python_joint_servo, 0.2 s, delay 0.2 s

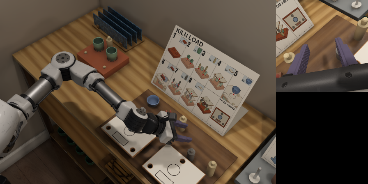R joints -3 91 93 113 -37 -59 108, 622 -516 135, 48 -68 -56, -81 -58 0, 52. Torso joints 619. Base. Camera -38 -662 1154, 57 30 -77, 45 -89 -1
arm.servo_j([-0.056, 1.583, 1.631, 1.968, -0.647, -1.038, 1.885])
arm.gripper.move(0.052)
torso.move(0.619)
base.move(0.000, 0.000, 0.000)

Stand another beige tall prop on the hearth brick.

arm.servo_j([0.153, 1.565, 1.634, 1.820, -0.643, -1.004, 1.911])
